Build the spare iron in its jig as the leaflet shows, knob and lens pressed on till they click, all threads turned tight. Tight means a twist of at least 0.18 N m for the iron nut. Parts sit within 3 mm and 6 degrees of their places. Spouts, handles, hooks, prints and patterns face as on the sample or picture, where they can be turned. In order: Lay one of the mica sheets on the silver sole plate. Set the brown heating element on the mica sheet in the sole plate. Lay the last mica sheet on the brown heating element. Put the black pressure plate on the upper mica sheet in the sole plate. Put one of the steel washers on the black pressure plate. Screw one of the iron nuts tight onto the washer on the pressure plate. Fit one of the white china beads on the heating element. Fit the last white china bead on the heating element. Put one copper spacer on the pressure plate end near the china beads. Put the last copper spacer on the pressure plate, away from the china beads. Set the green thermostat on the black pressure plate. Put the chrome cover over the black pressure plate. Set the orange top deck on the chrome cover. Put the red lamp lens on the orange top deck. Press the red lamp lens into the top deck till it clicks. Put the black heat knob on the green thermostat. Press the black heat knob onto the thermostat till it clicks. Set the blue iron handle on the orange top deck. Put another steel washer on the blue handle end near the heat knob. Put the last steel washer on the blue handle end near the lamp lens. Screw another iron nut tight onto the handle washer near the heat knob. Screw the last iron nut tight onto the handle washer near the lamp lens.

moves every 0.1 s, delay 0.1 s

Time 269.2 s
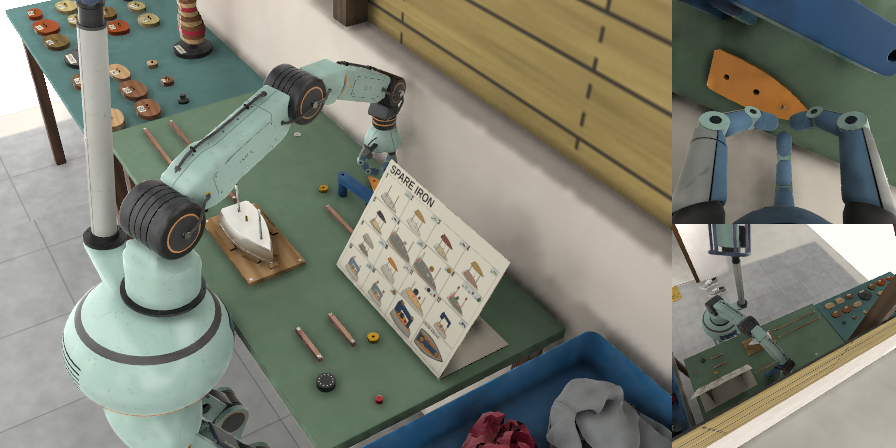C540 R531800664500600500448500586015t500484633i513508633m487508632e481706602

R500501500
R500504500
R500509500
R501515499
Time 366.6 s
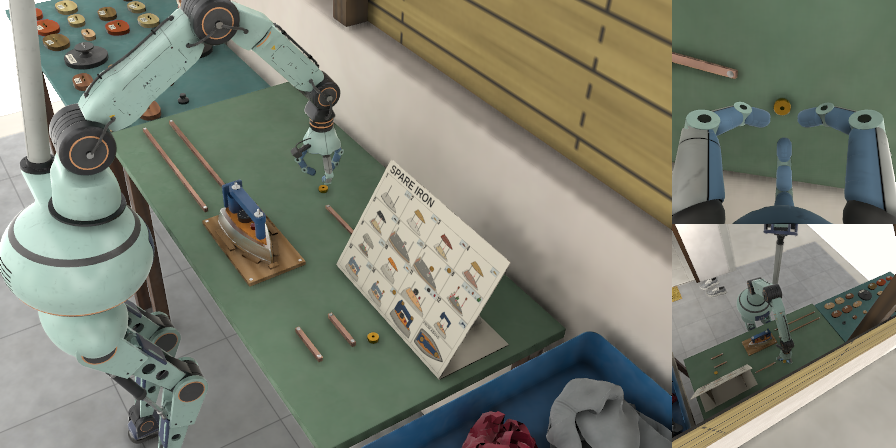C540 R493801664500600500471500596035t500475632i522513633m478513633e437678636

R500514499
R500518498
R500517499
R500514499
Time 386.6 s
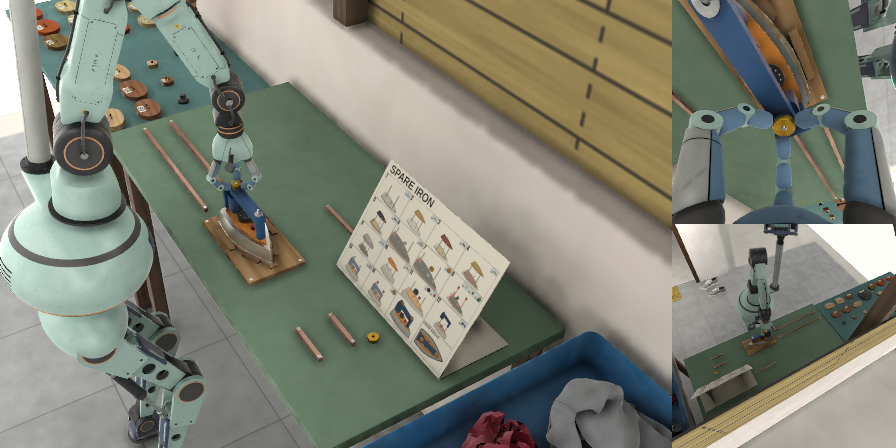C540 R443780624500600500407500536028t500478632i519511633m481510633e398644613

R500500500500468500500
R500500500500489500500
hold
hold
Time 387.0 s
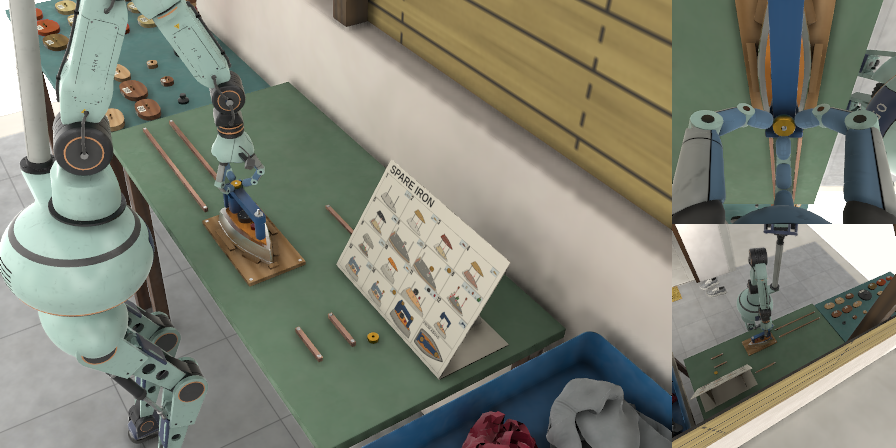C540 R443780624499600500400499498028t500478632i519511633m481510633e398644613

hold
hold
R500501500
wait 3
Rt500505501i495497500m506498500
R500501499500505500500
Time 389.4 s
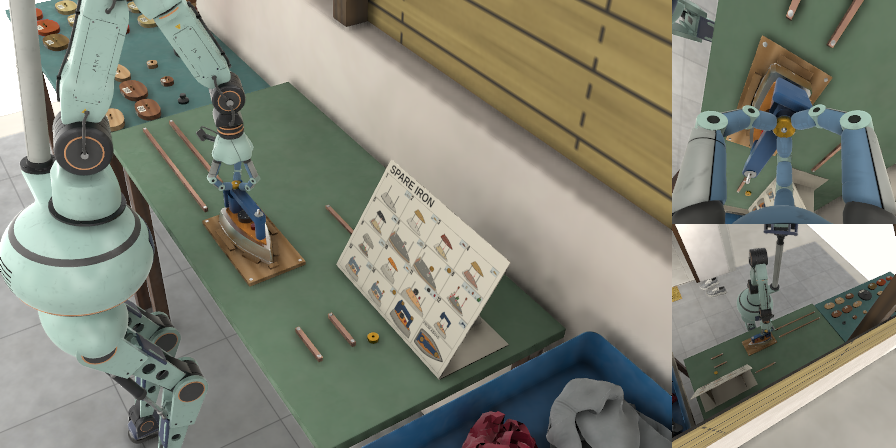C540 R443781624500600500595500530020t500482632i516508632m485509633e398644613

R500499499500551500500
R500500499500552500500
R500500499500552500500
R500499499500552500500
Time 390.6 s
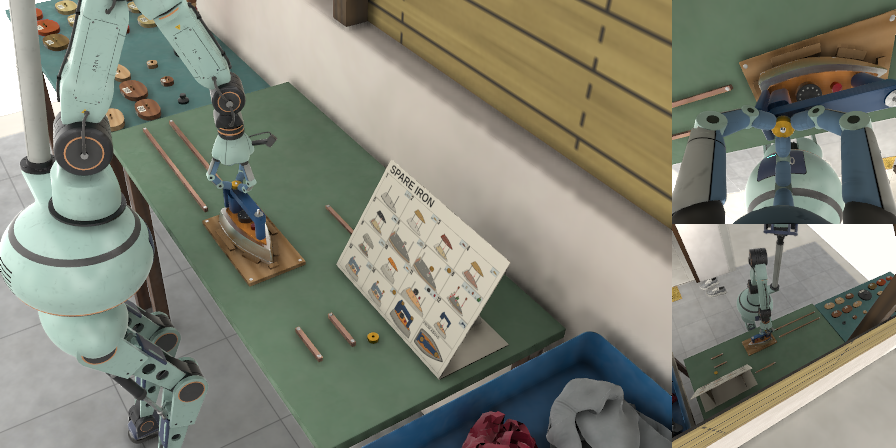C540 R443781624500600500464500407020t500482632i515508632m484508633e398644613

R500499500500551500500i491497494m510495493
R500500500500548500500
R500500500500530500500
R500499500
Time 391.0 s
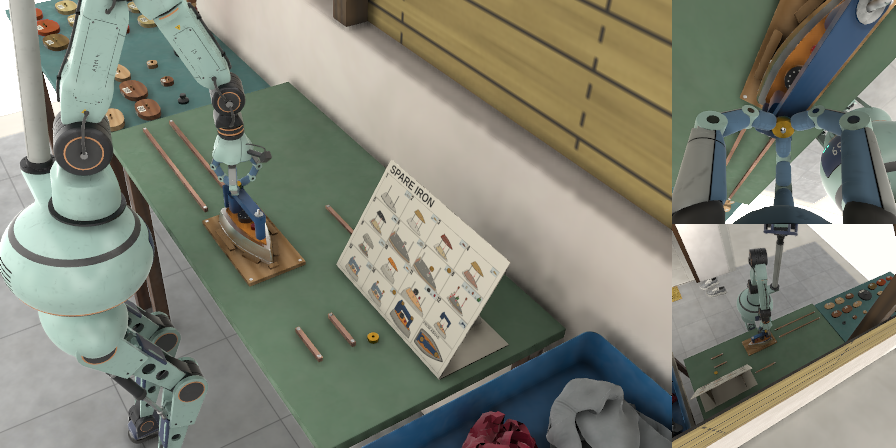C540 R443781624500600500412500453020t500482632i515509632m484508633e398644613

Rt500504497i492498496m508495495
Rt500503498i494499497m507496496
Ri495499497m505497497
R500499500500499500500t500501500i498499499m502499499
R500499500500495500500t500499500i501500500m499500500
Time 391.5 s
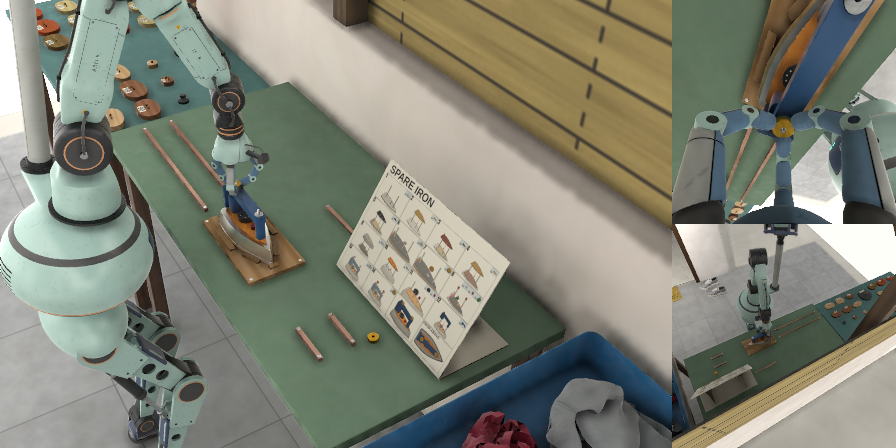C540 R443781624500600500410500456020t500482632i515509633m484509633e398644613

R500499500500476500500t500497500i502501500m498501500
R500499500500456500500t500496499i503502499m497502499
R500500500500446500500
R500500500500445500500t500499500
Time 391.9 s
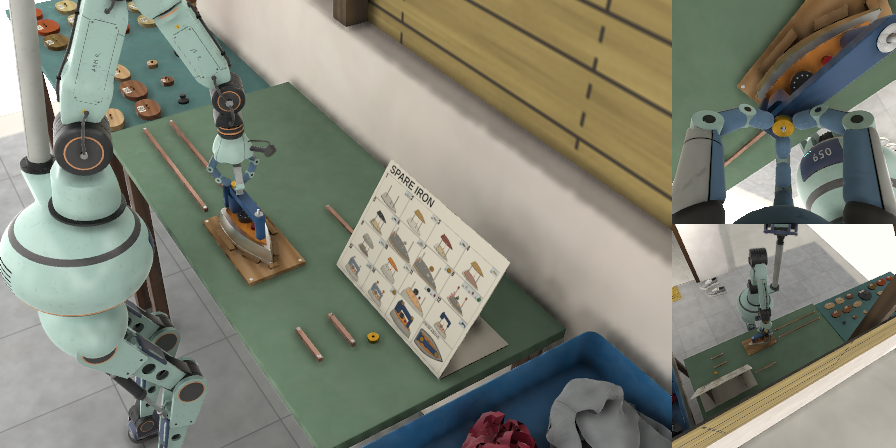C540 R443780624500600500439500421026t500478632i518510632m481510633e398644613

R500500500500445500500
R500500500500445500500i501501501
R500500500500445500500
R500500500500445500500m501500500
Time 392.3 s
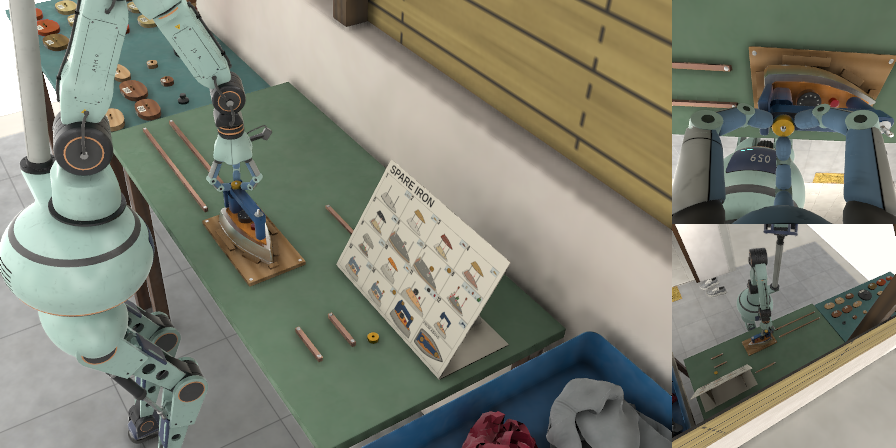C540 R443780624500600500517500402029t500478632i519511632m480511633e398644613

R500500500500445500500
R500500500500444500500
R500500500500444500500
R500500500500445500500
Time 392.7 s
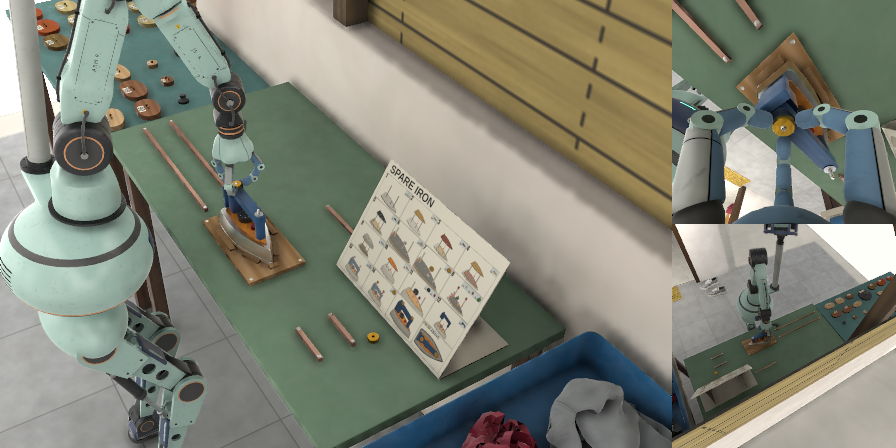C540 R443780624500600500585500447029t500478632i519511633m481511633e398644613

R500500500500445500500
R500500500500445500500
R500500500500445500500
R500500500500444500500
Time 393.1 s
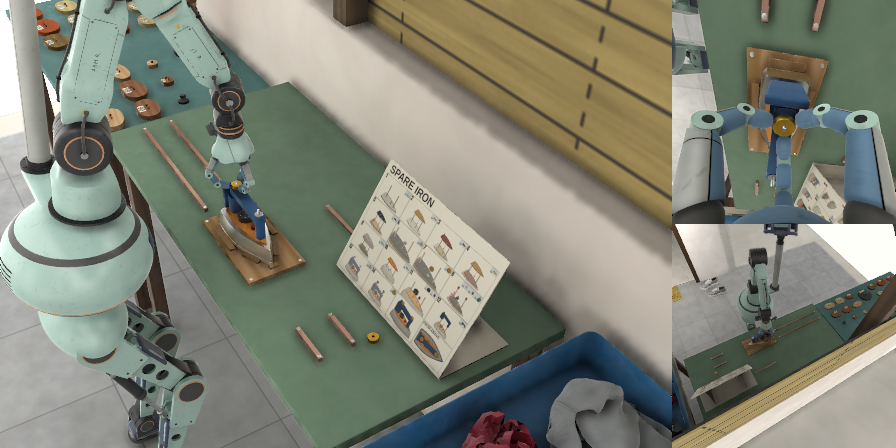C540 R443780624500600500596500527028t500478632i519511633m481511633e398644613

R500500500500445500500
R500500500500444500500
R500500500500444500500
R500500500499445500500
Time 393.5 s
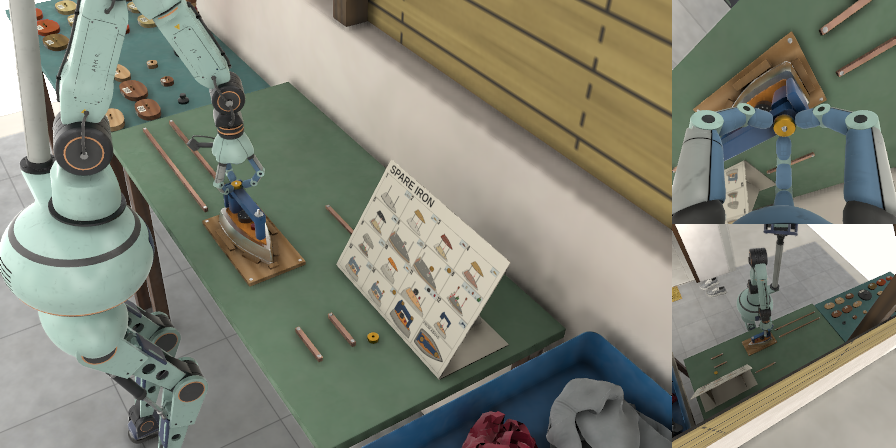C540 R443780624500600500544500590028t500478632i519511633m481511633e398644613

R500500500499445500500
R500500500500445500500
R500500500500445500500
R500500500500445500500
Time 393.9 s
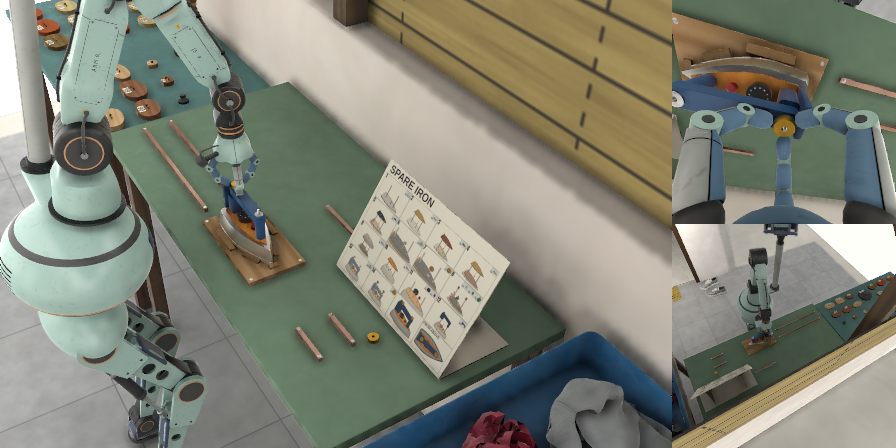C540 R443780624500600500464500593028t500478632i519511633m481511633e398644613

R500500500500444500500
R500500500500445500500
R500500500500445500500
R500500500500449500500
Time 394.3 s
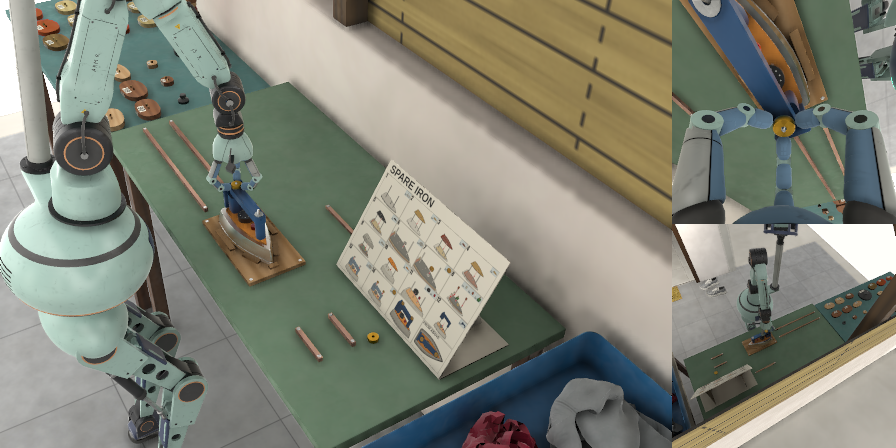C540 R443780624500600500406500535028t500478632i519511633m481511633e398644613

R500500500500469500500
R500500500500488500500
hold
hold
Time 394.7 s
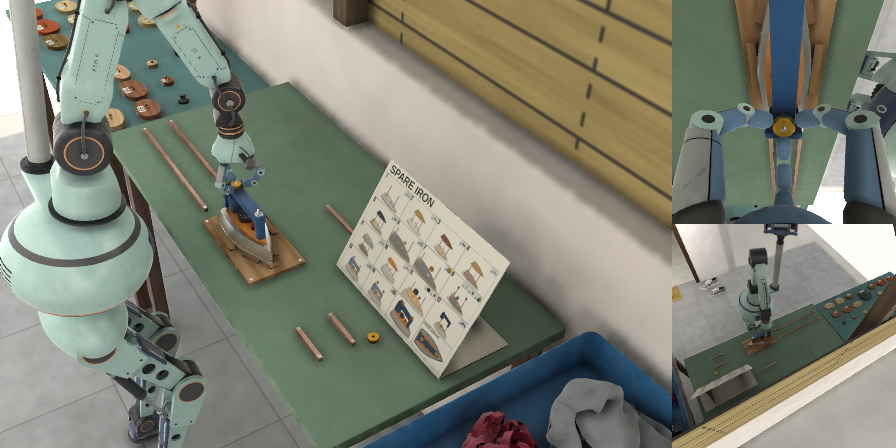C540 R443780624500600500400500497028t500478632i519511633m481511633e398644613

R500501500500502500500t500505500i496497500m504498500
R501502499500506500500
R501501499500523500500i495497500m505498500
R500500500500541500500t500499501i495497500m500500499
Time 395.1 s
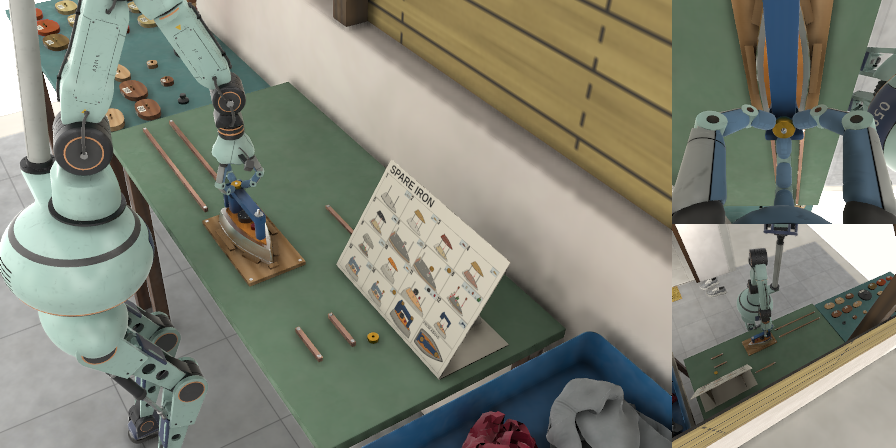C540 R443781624500600500401500512022t500482632i516509633m483510633e399644613

R500500500500550500500t500500499i498499498m502498498
R500500500500551500500t500503498i494498496m505496496
R501500500500552500500t500506496i491497493m509494494
R501500501500552500500i490496494m510494494
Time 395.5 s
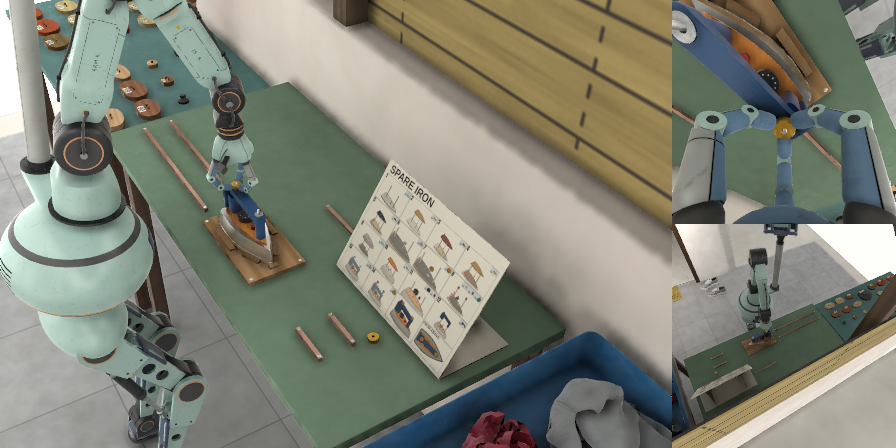C540 R443781624500600500430500571021t500482632i516508633m483510633e399644613

R501500501500552500500
R501499500500552500500
R501499500500552500500
R501500500500552500500
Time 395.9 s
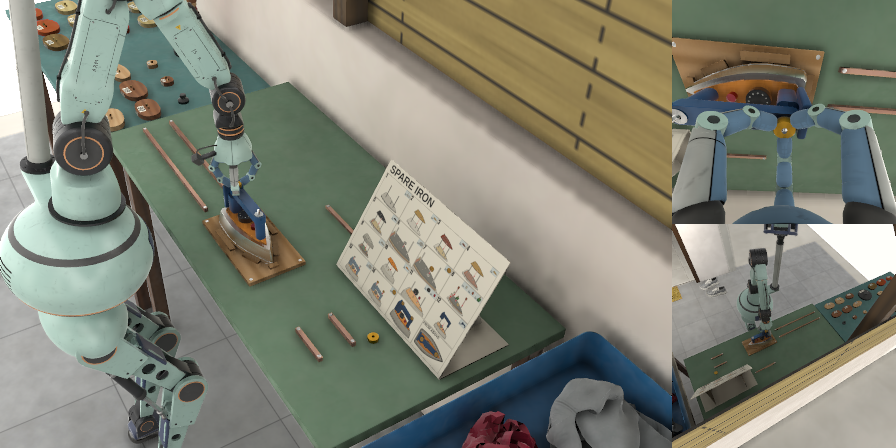C540 R443781624500600500500500600020t500483631i516507633m484510632e399644613

R501500500500552500500
R501499500500552500500
R501499499500552500500
R501499499500551500500
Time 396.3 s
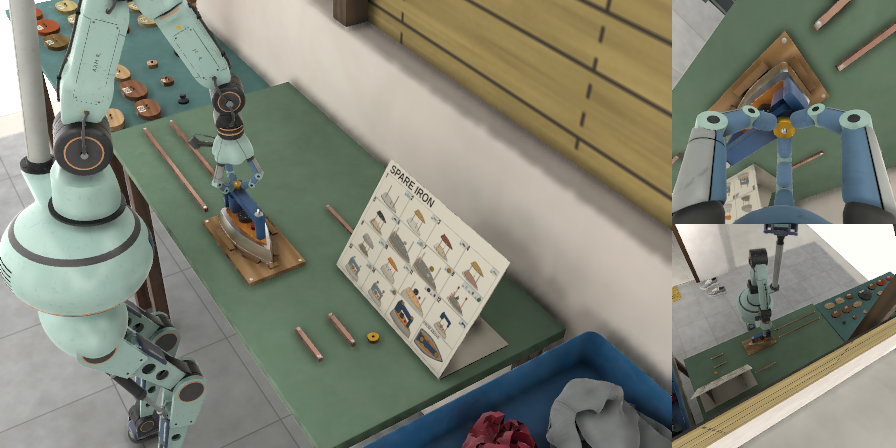C540 R443781624500600500571500571020t500483632i517507633m485510632e399644613

R501499499500551500500
R501499499500552500500
R501499499500552500500
R501499499500551500500
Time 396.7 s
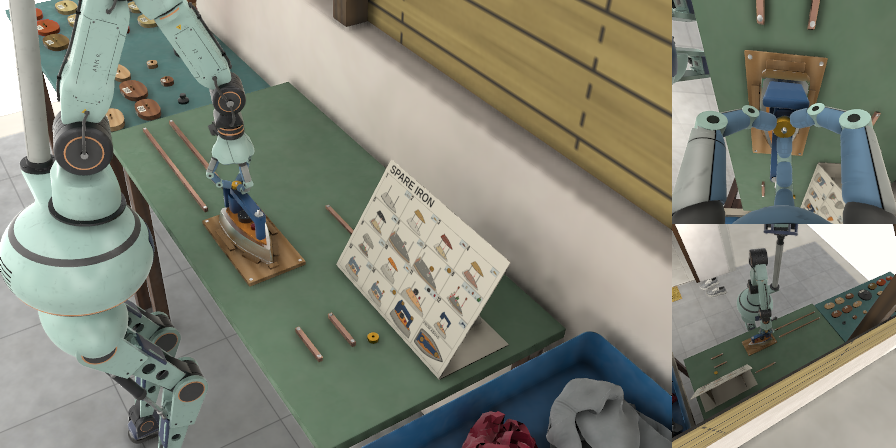C540 R443781624499600500600501501020t500482632i517506633m485509632e399644613

R501499499500552500500i489498493
R500499499500551500500
R500499499500552500500
R500499499500552500500
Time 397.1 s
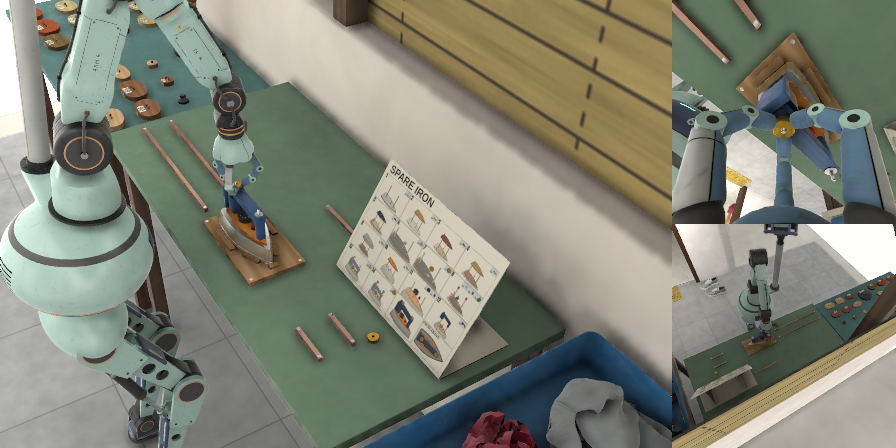C540 R443781624499600500572500431020t500482632i516506632m484509632e399644613

R500499499500552500500
R500499499500552499500
R500499499500551499500
R500499500500551500500
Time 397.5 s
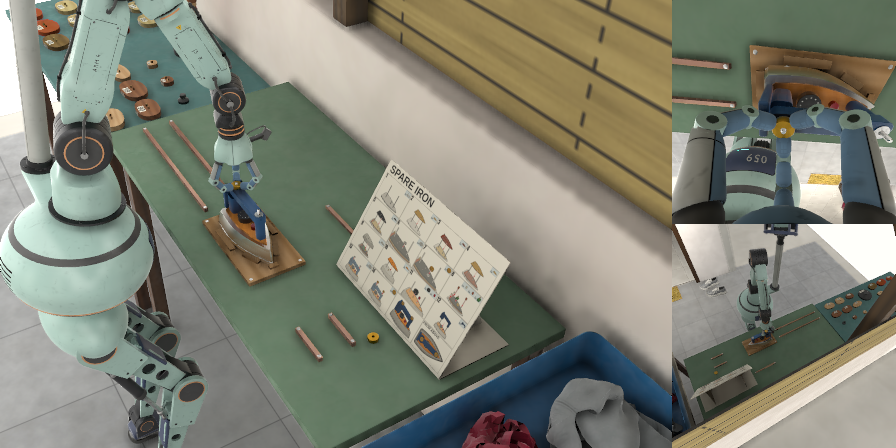C540 R443781624500600500502500400020t500482632i516507632m484509632e399644613

R500499500500551500500
R500499500500551500500
R500499500500551500500
R500499500500548500500
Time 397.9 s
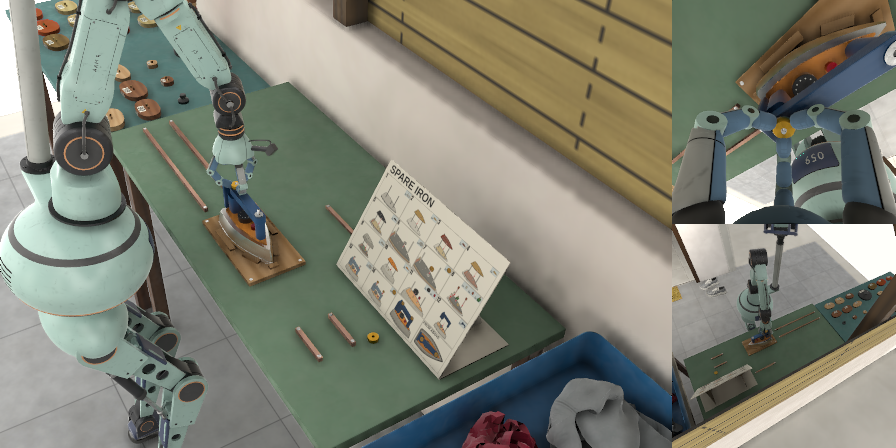C540 R443781624500600500432500427020t500482632i516507632m484509632e399644613

R500499500500531500500
hold
Rt500504498i491498496m508497496
Rt500503498i493499496m506498496
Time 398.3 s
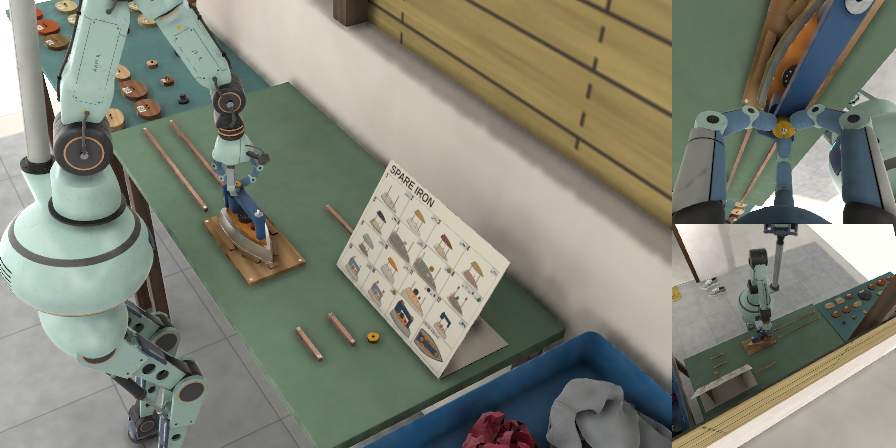C540 R443781624500600500410500456020t500482632i516507632m484509633e399644613

hold
Rt500503499m507497496
Rt500501499i496499498m504498498
R500499500500499500500t500499500i500499500m501500500
R500499500500487500500t500498500i502501500m498501500
R500499500500466500500t500497500i503502500m497502500
R500499500500452500500t500497500
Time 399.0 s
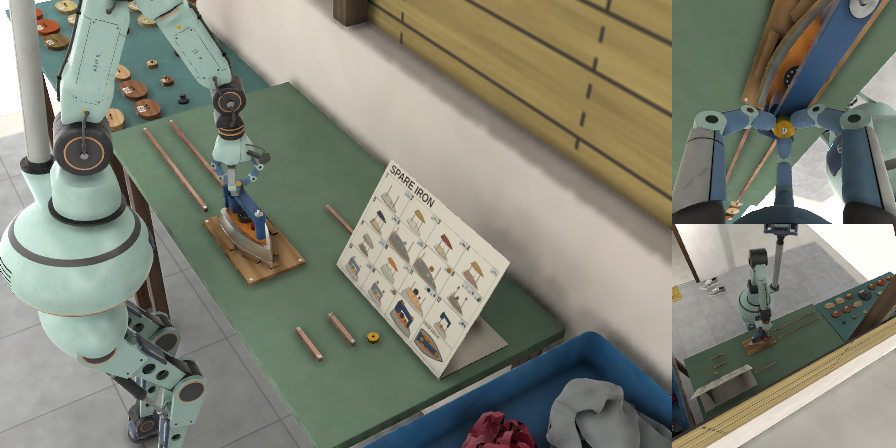C540 R443781624500600500414500449023t500481632i517507633m483510633e399644613

R500500500500448500500t500498500
R500500500500448500500i501502500
R500500500500448500500
R500500500500448500500m500499500
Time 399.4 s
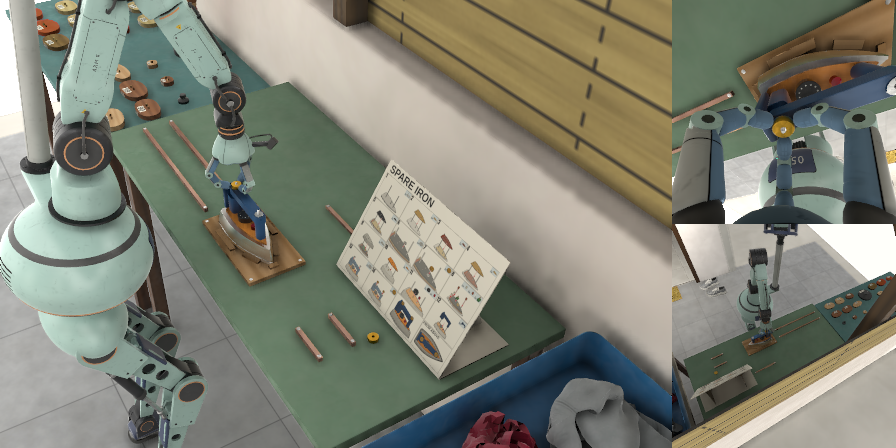C540 R443781624500600500471500404028t500478632i519509633m481512633e399644613

R500500500500448500500i500501500
R500500500500447500500t500499501
R500500499500448500500
R500500499500448500500
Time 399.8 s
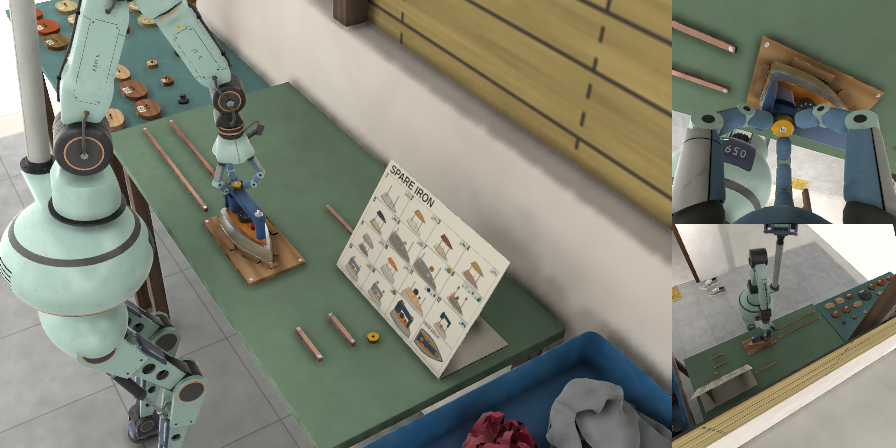C540 R443781624500600500548500412029t500478632i519511633m480511633e398644613

R500500500500448500500
R500500501500448501500
R500500500500448501500
R500500500500459500500
